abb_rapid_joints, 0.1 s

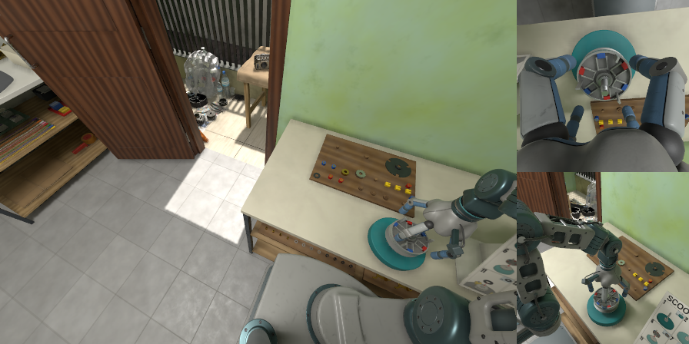R joints 69 -63 -2 133 -1 49 -45, 382 -180 935, 0 1 -100, 77 64 0, 121, tips 0 -70 157, 69 0 157, 0 70 158, -70 0 158. Torso joints 583. Base. Camera 5 193 1543, 51 23 -83, 41 -91 0
MoveAbsJ [69.2,-63.3,-2.2,133.2,-0.5,49.2,-45.1], vmax, fine, tool0;
g_MoveTo 120.8;
Set_thumb [0.0,-69.8,157.3];
Set_index [69.5,0.0,157.5];
Set_middle [0.0,70.0,157.6];
Set_ring [-69.6,0.0,157.6];
Set_torso [582.5];
Set_base [0.0,0.0,0.0];

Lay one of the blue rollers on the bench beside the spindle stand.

MoveAbsJ [67.5,-57.3,-0.3,127.4,-2.4,54.1,-33.3], vmax, fine, tool0;
g_MoveTo 120.5;
Set_thumb [0.0,-70.0,157.2];
Set_index [69.2,0.0,157.5];
Set_middle [0.0,70.8,157.5];
Set_ring [-69.2,0.0,157.7];
